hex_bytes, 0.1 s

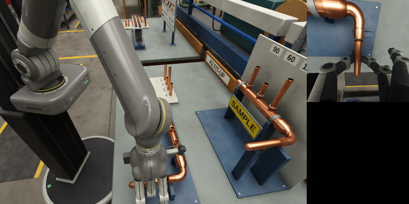R -19 521 216, -2 100 -7, 15 -7 -99, 14, tips 0 -20 175, 30 95 176, 0 17 177, -30 95 176. Camera 587, -1 66 75, 100 1 0

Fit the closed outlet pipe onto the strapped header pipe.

8188007FB800800800FEF800800800800800800800800800800800800
